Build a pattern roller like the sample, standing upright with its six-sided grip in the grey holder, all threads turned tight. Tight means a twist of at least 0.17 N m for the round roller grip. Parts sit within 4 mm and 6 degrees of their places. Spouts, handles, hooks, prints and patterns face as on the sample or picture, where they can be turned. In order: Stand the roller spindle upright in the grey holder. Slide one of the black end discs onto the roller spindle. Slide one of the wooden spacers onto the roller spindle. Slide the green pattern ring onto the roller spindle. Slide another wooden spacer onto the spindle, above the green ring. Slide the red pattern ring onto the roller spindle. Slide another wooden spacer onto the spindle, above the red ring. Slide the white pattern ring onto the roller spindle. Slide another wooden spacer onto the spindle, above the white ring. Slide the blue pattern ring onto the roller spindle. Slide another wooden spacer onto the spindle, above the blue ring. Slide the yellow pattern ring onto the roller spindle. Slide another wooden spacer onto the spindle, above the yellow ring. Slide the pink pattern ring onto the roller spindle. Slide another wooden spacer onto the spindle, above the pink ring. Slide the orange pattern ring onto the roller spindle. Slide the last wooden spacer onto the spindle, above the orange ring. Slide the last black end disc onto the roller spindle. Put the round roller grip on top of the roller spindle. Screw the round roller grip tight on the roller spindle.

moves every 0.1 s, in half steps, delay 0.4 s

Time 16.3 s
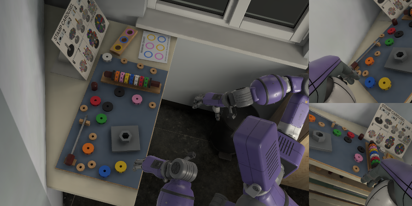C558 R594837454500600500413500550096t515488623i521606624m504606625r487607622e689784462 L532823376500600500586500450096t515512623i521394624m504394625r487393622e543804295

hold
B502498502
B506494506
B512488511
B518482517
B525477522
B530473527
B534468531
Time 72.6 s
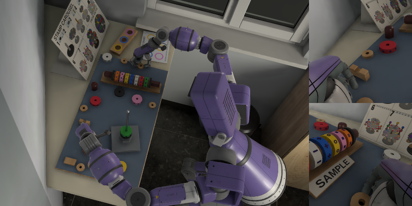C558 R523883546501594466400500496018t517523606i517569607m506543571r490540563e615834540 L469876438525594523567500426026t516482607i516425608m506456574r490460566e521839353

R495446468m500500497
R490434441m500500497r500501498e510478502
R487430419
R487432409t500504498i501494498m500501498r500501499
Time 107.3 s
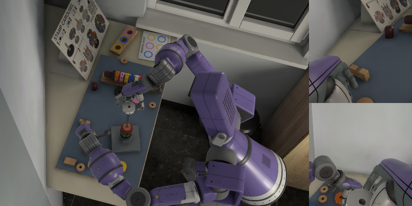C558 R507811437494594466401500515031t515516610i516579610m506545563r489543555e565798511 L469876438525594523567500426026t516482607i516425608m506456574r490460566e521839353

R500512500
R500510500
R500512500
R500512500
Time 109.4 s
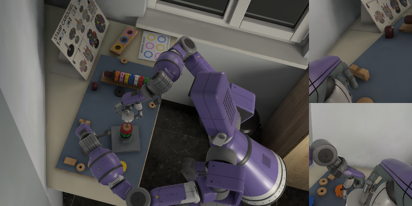C558 R507833437493594466401498516031t515516610i516579610m506545563r489543555e565809517 L469876439525594523567500426026t516482607i516425608m506456574r490460566e521839353

R500526500t501505499i501494499
R500512500t500502500i500498500
R500502500t500500501i500500501
Rt499499502i500501502
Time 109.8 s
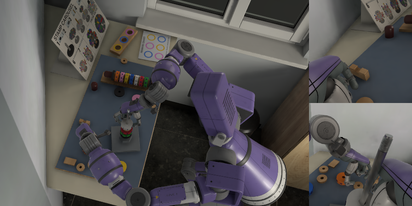C558 R507847437494594466401500516031t515516610i516579610m506545563r489543555e565815518 L469876439525594523567500426026t516482607i516425608m506456574r490460566e521839353

Rt499499503i500502504
Rt499499504i500502504
Rt500499503
Rt501499502m500499502r500499502
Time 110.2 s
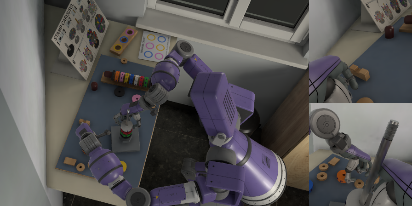C558 R507849437494594466401500516034t515514611i516580612m506545563r489543555e565816518 L469876438525594523567500426026t516482607i516425608m506456574r490460566e521839353

R500500502t501498500i500501500m500498506r500499505
R503498517t500498500m500498507r500499506 L499500496
R507498536t500500496i500499496m500500509r501498509 L498500491
R510496566500502500500t500504493i500496493 L500500492
R511498590500506500500i500496493e567510551
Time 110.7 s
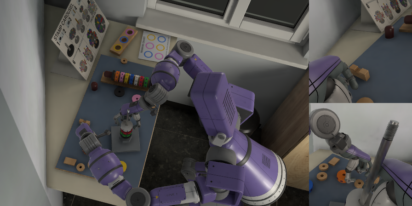C558 R507849437494594466401500516036t515513615i515582615m506544565r489542558e565816518 L469876438525594523567500426026t516482607i516425608m506456574r490460566e521839353

R506506608500510500500t501504495i501496496r500500501e577516553
R499516608500510498500t500500499i500499500e576516547
R494522613500510498500t500503499i500497499r500500499
R494520615500512500500t500501500i500498500
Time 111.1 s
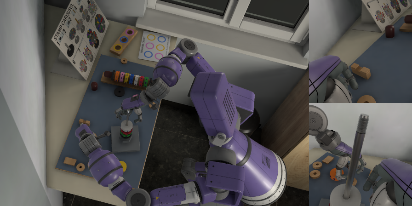C558 R509848450493594466402500518031t516515609i516579609m506544574r490540566e574818526 L469876437525594523567500426026t516482607i516425608m506456574r490460566e521839352

R494522613500512500500t500504499i500497499
R494520613500512500500t501500500i500500501 L498500500
R495520609500512500500i500501500r500500501
R495520611500512500500t500499500i500501500 L500500500
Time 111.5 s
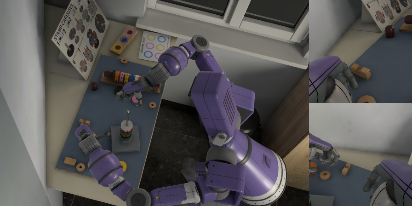C558 R508852472491594467403500525027t516518607i516576607m506544574r490540566e589822534 L469876437525594523567500426026t516482607i516425608m506456574r490460566e521839352

R495520611500512500500
R494522613500512500500e541504509
R495520611502512500500e532502505
R495520611502512500500e526506503
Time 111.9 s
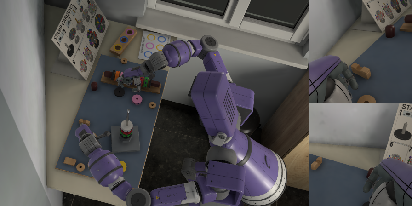C558 R506856495489594467406500533027t517518607i516576608m506544574r490540566e601826538 L469876437525594523567500426026t516482607i516425608m506456574r490460566e521839352

R494522613500512500500e514504503
R494524613500512500500
R493520611502512500500
R495524609502512500500
